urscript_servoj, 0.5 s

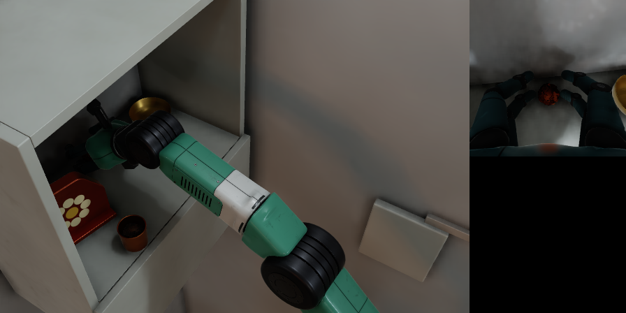R joints -40 43 36 0 47 90, 662 500 1489, 62 52 -58, 64 -77 0, 43, tips 18 -30 147, 18 30 147, -18 30 146, -18 -29 147. Torso joints 990. Camera -80 379 2221, 66 -16 -74, -23 -97 0
servoj([-0.6927, 0.7453, 0.6289, 0.0026, 0.8176, 1.5714])
rq_move(167)
set_thumb([0.018, -0.030, 0.147])
set_index([0.018, 0.030, 0.147])
set_middle([-0.018, 0.030, 0.146])
set_ring([-0.018, -0.029, 0.147])
set_torso([0.990])

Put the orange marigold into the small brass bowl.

servoj([-0.6927, 0.7405, 0.6488, 0.0029, 0.8026, 1.5713])
rq_move(202)
set_thumb([0.018, -0.021, 0.147])
set_index([0.018, 0.021, 0.147])
set_middle([-0.018, 0.024, 0.147])
set_ring([-0.018, -0.023, 0.147])
